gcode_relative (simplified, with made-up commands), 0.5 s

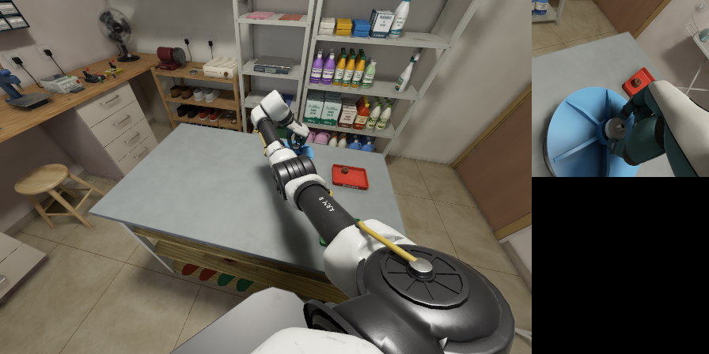R 551 -519 966, 0 0 -100, -43 -90 0, 12, tips 13 28 124, 15 65 125, 7 44 63, -10 42 57, -22 42 52. Base. Head -33 45. Camera 75 -48 1460, 57 -38 -73, -54 -84 1

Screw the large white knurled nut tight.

G91 G1 X0.5 Y-1.7 Z-0.1 A-0.1 B0.0 C32.6 S23.4
M100 (thumb) -6.3 -30.7 7.7
M100 (index) -2.7 26.1 6.6
M100 (middle) 0.0 0.0 3.3
M100 (ring) 0.2 -0.7 2.2
M100 (little) -0.2 -0.6 1.3
